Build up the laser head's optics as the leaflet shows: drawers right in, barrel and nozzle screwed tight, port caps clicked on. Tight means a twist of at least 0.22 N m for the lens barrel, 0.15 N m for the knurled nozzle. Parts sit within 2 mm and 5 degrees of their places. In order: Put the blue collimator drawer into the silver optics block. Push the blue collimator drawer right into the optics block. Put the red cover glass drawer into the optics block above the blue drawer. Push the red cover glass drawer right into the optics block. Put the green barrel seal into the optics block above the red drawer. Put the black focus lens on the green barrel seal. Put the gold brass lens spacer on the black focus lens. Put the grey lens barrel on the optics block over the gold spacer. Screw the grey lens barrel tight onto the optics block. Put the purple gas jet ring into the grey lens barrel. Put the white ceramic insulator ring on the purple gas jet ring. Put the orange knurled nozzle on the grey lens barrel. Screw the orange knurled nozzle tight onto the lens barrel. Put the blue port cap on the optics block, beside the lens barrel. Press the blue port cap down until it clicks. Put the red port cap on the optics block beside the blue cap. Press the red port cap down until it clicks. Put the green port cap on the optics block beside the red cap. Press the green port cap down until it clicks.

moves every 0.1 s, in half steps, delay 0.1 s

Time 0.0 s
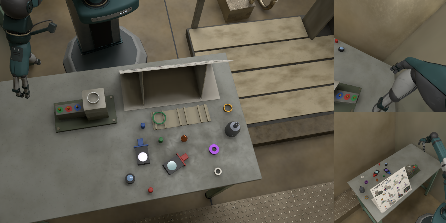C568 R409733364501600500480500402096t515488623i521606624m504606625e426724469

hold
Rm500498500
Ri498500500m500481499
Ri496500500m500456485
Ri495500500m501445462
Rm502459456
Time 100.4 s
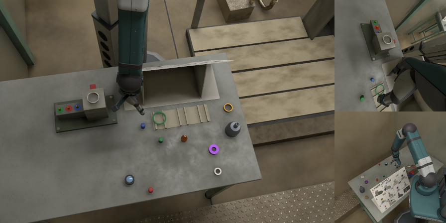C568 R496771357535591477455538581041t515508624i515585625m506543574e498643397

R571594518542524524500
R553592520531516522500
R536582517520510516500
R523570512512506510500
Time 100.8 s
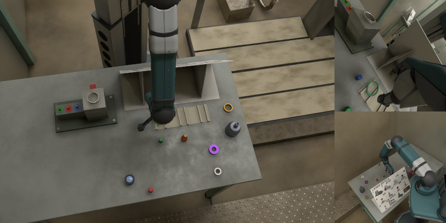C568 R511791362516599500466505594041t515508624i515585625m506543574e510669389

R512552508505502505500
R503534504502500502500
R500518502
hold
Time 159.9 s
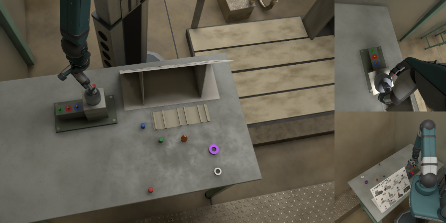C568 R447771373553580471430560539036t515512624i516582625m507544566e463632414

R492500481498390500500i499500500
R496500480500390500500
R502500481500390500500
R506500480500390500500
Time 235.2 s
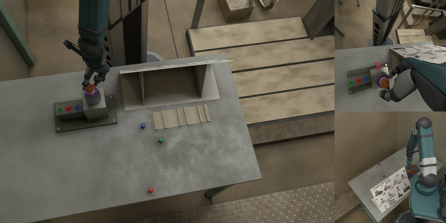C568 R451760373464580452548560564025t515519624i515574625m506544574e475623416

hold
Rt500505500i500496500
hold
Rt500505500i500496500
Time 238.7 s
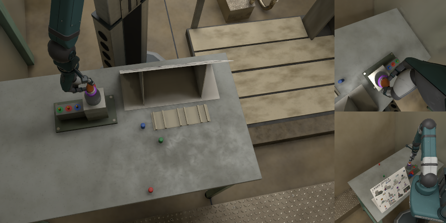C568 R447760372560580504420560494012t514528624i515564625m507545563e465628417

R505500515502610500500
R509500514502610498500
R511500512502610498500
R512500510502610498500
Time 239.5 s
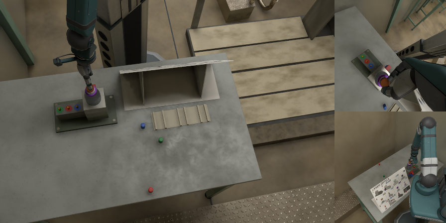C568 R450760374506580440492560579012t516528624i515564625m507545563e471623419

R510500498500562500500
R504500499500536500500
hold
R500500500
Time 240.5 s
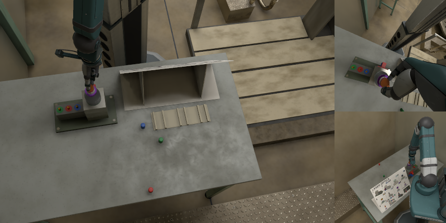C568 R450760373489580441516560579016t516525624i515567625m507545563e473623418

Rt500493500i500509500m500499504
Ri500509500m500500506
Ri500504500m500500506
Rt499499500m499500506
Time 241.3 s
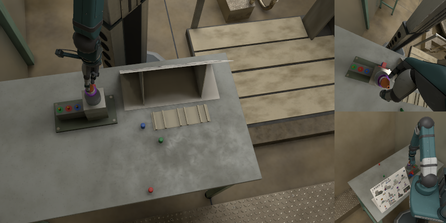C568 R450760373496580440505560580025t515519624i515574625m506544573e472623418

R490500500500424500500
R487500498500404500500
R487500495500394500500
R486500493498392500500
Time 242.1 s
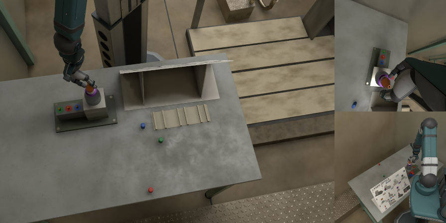C568 R448761372560580496420560505025t515519624i515574625m506544574e465627418

R501500485500390500500
R503498485500390500500
R508498488500390500500
R510500490498390500500
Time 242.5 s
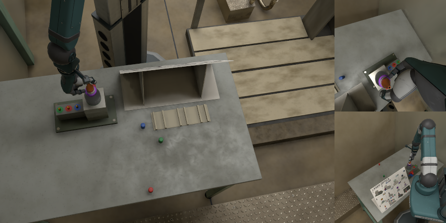C568 R448760371543580542443560444025t515519624i515574625m506544574e465630414

R513500491498390500500
R513500493500390500500
R514500497500390500500
R516500499500390500500
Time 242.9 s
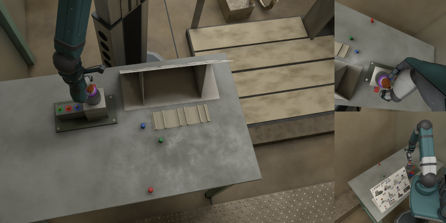C568 R449761370504580560495560420025t515519624i515574625m506544574e469631411

R515500503500392500500
R513500505500392500500
R512500508500390500500
R510500510500390500500
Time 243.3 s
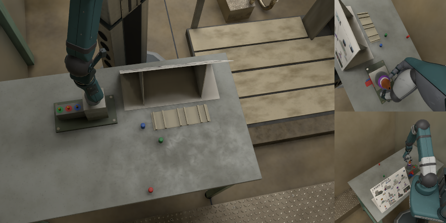C568 R451761371454580538561560449025t515519624i515574625m506544574e473630411

R509500513500390500500
R507498515502390500500
R501498516502390500500
R499500516500392500500
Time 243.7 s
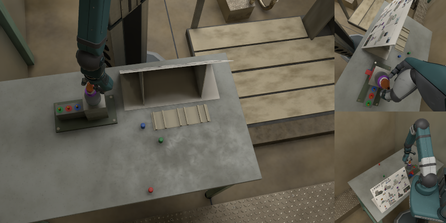C568 R451760372440580497580560503025t515519624i515574625m506544574e476626413

R497502515500394500500
R494500511500400500500
R494500509500418500500
R495500507500438500500
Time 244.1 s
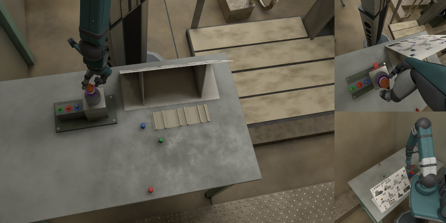C568 R451761373459580455554560559025t515519624i515574625m506544574e475624416

R496498503500464500500
hold
R500500500
hold
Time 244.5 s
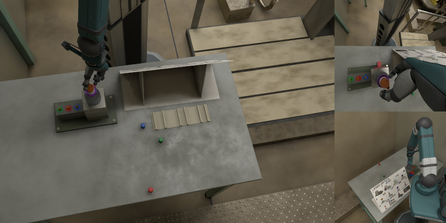C568 R451760373464580451547560564025t515519624i515574625m506544574e475623416

Rt500505500i500497500
hold
Ri500496500
Rt500504500i500497500
Ri500497500
Rt500501500i500496500
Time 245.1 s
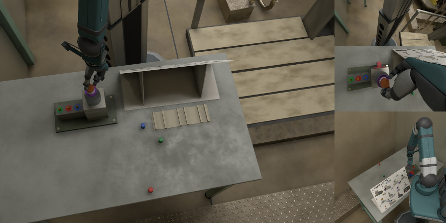C568 R451760373464580451548560564017t515524624i515568625m506544574e475623416

Rt500498500
Ri500496500
Ri500497500
Ri500496500
R500500500500502500500t501501500i500501500
R502500498500524500500t501507499i501495499m500500499
R505500493500550500500m500500498
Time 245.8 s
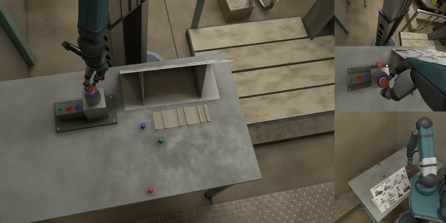C568 R451760373463580453550560562017t515523624i515566625m506544574e475623416

R506500491500576500500t500508499i500493499m500500497
R506500489500596500500t501509498i500493498m500500497
R505500485500606500500t502510498i501491498m500500497
R501502484500610500500t502511498i501490497m500500497
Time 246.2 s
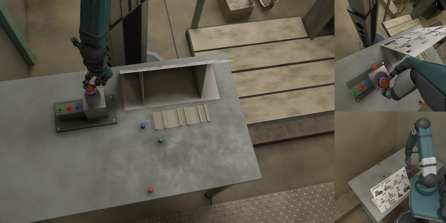C568 R451760372441580490579560514013t514526624i516564625m506544570e476626413

R499500484500610500500t502512497i501489497m500500497
R495500487498610500500t502512497i501488497m500500497
R491500487498610500500t502511498i501491498m500500497
R490500490500610500500t502512497i501490497m500500497
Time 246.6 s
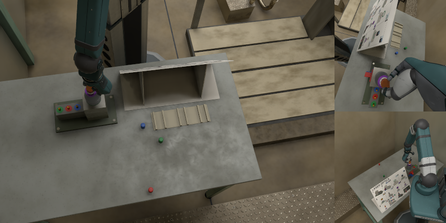C568 R451760371453580537563560451013t514526624i515564625m506544566e474630411

R488500492500610500500t503514497i502487496m500500497
R487500495500610500500t503517496i502485495m500501498
R485500499500610500500t503518495i503483494
R486500503500610500500t503519495i503482494
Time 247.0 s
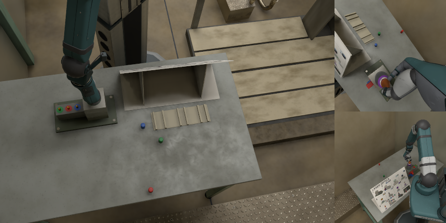C568 R450760370490580559514560422013t514526624i515564625m506545563e469632411

R487500505500610500500i503481494
R487500509500610500500t504520494i503480493
R490500512500610500500t504521494
R493502514502608500500t504522493i504478492
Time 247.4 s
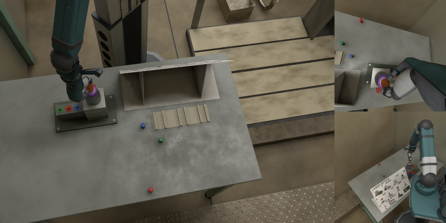C568 R448760371542580542444559442012t514527624i515564625m506545563e466630414

R495502515502610498500
R497502517502610500500
R501502516502610498500
R505502515502610498500
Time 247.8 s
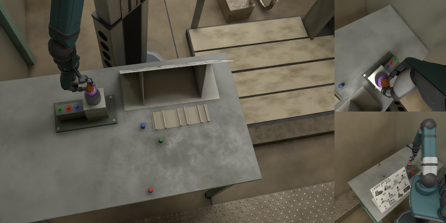C568 R447760372560580497420560503012t515527624i516564625m506545563e465627418

R509502514502610498500
R511502514502610498500
R514502509502608498500
R516502507502608500500
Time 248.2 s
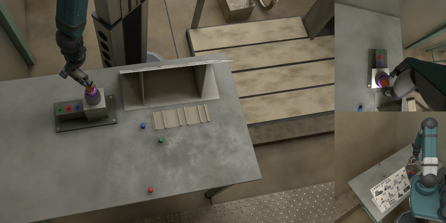C568 R448761373538580454449560561013t516527624i516564625m506545563e467624419

R515502505500606500500
R516500501500600500500
R514500499500582500500
R510502498500562500500
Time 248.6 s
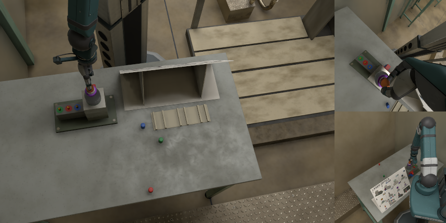C568 R449761374502580440498560580012t516527624i516564625m506545563e472623418

R506502499498536500500
hold
hold
Rt501518495i502483495
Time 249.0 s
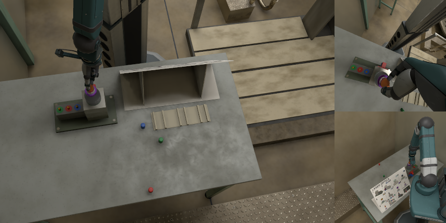C568 R450761374488580442516560579013t516526624i516564625m506545563e472623418

Rt501507498i501493498
Rt500499500i500501500
Rt500497500i500503500
Rt500496500i500505500
Rt500494500i500509500m500499504
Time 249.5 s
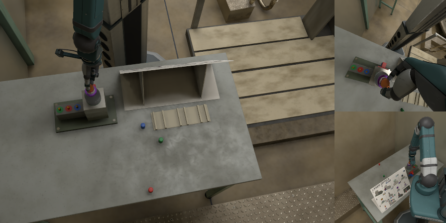C568 R450761374488580441516560578018t516523624i516567625m506545563e472623418

R500500500500500500500i500510500m500500506
R500498500t499497500i499505500m500500506
Rt499500500m500500506
Rm500499505
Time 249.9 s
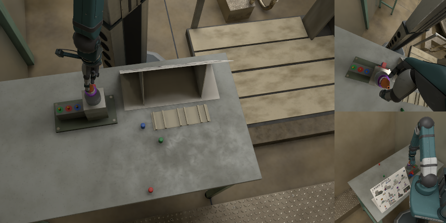C568 R450761374488580441516560578026t515519624i515575625m506544571e472623418

R500500500500496500500
R498500500500476500500
R494500501500450500500m500500501
R488500500500424500500
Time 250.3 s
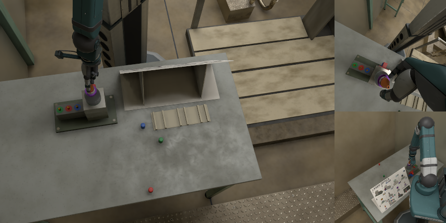C568 R450761374504580440494560580025t515519624i515575625m506543574e471623418

R485500497500404500500
R487500495500394500500
R488500492500392500500
R490500490498390500500
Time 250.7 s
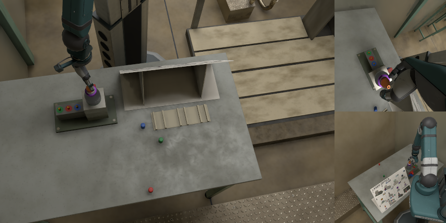C568 R448761373546580462439560552025t515519624i515575625m506543574e467624419

R491500487500390500500
R495500487500390500500
R497500486500390500500
R501500485500390500500
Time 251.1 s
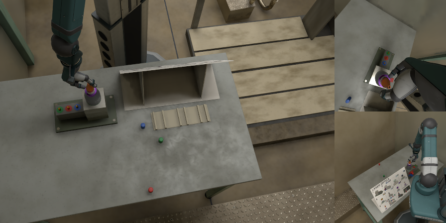C568 R448761372560580503420560497025t515519624i515575625m506543574e464628417

R505500485498390500500
R507500486498390500500
R510500490500390500500
R513500491500390500500
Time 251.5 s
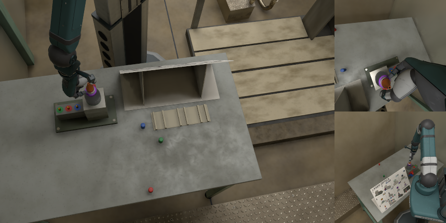C568 R449761371534580550456560434025t515519624i515575625m506543574e466631413

R513500493500390500500
R514500497500390500500
R516500499500390500500
R515498503500390500500
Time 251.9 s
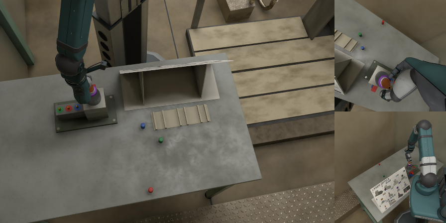C568 R450761370491580560512560421025t515519624i515575625m506543574e470632411

R513498505500390500500
R512500510500390500500
R511500512500390500500
R509500513500392500500
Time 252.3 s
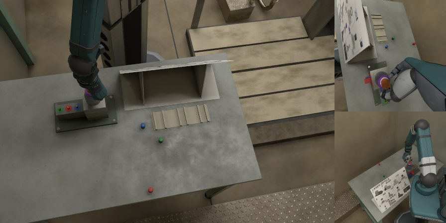C568 R451761371447580527571560463025t515519624i515575625m506543574e474629411

R505500513502392500500
R501500516502390500500
R499500516500390500500
R497500515500394500500
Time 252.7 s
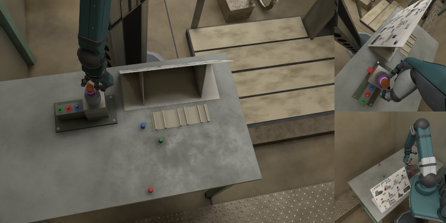C568 R451761373443580479575560527025t515519624i515575625m506543574e476626413

R494500511500400500500
R494500509500416500500
R495500505500438500500
R496500503500466500500
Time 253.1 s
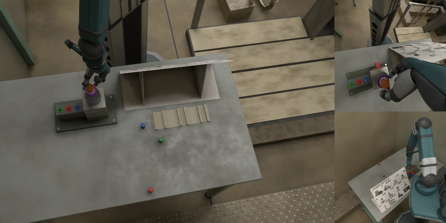C568 R451761373463580452549560563025t515519624i515575625m506543574e475624416

R498500500500488500500
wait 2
Rt500504500i500497500
Rt500505500i500496500
hold
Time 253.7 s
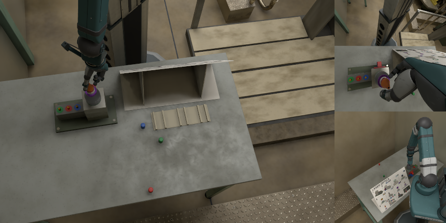C568 R450761373464580451547560564022t515521624i515573625m506543574e475624416

Rt500504500i500496500
Rt500504500
Ri500497500
Rt500499500i500496500
R502500502
R502500502500502500500i500496500
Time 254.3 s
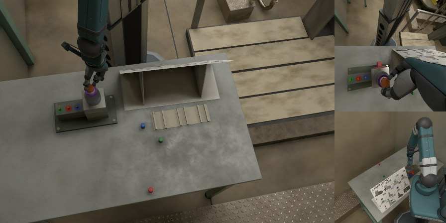C568 R451761373464580451547560564016t515524624i515567625m506543574e475624416

R502498498500524500500t501509498i501494498m500500499
R505498495500550500500t501520495i502485495m500500497
R506500491500576500500t503527491i504478491
R508500488500596500500m500500497
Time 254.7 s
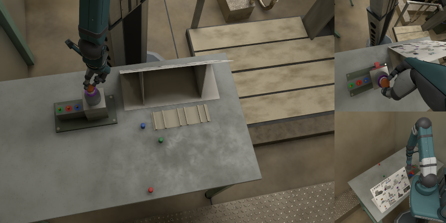C568 R451761373450580467567560544012t514527624i516565624m506544572e476624415

R505500487500606500500i503478492m500500497
R504500487500610500500m500500497
R500500488498610500500m500500497
R497500486498610502500m500500497
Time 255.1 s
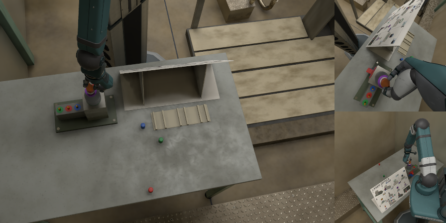C568 R451761371444580521575560473012t514528624i515565624m507544568e475628411

R493500487498610500500
R492500489498610500500m500500497
R490500492498610500500
R487500496500610500500
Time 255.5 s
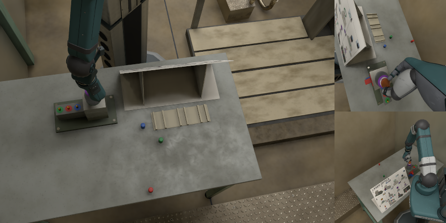C568 R450761370472580553538560430012t514528624i515565624m507544565e472631410

R487500498500610500500t505524492m500501498
R486500501500610500500
R487500505500610500500
R487500509500612500500
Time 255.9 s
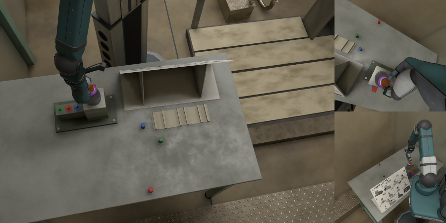C568 R449761370520580556473560424012t514528624i515565624m507545563e467631412

R490500510502612500500
R492502512502610498500
R495502515502610498500
R497500517502610498500
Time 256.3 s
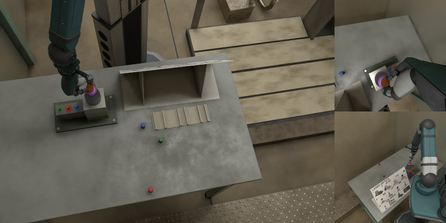C568 R448761371555580521425559470012t514528624i515565624m507545563e465629416

R501502516502610498500
R505502515502610498500
R507500515502610498500
R511500514502610498500
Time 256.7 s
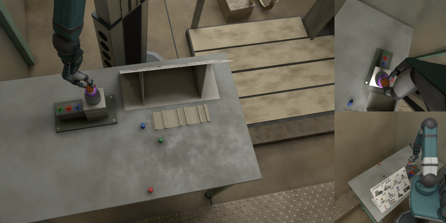C568 R448761373550580467432560542012t514528624i515565624m507545563e466625419

R513500512502610498500
R514502509502610498500
R518500507502606498500
R517500505502600500500t507524492i503479492
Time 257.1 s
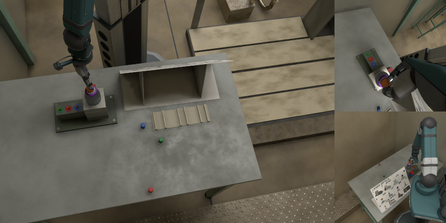C568 R449761374512580441484560578011t512528624i516564624m507545563e470623419

R515502501500584500500
R510500500500564500500
R506500499500536500500
Rt510525492i503482494
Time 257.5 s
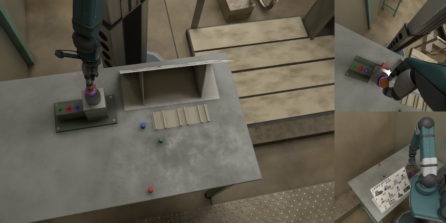C568 R450761374489580442516559579010t511528624i516562623m507545563e472623418

R500502498498502500500
hold
R500500500500500500500
hold
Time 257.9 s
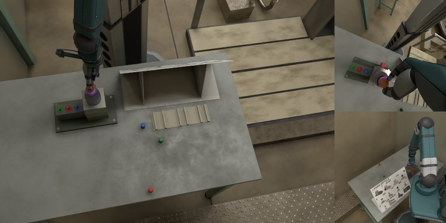C568 R451761374489581442516559579010t513528624i517562624m507545563e473623418

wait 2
Rt509522493i502484495
R496502501t504510498i500493498
Rt500499500i500501500
Rt500498500i500503500
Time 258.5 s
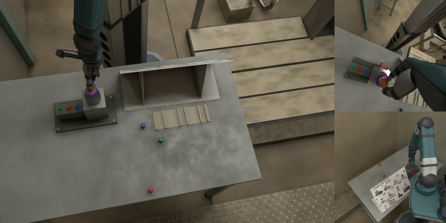C568 R450761374489581442516559579012t512527624i516563624m507545563e473623418

Rt501496500i501505501
Rt503492500i500510501m500499504
Rt503492500i499512501m500499506
Rt502495500i499507501m500500506
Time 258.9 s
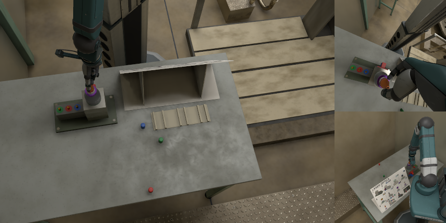C568 R450761374489581442516559579025t514519624i516574625m507544567e472623418

Rt501499500i499502500m500500506
Rm500500505
Rm500500504
Rt500501500
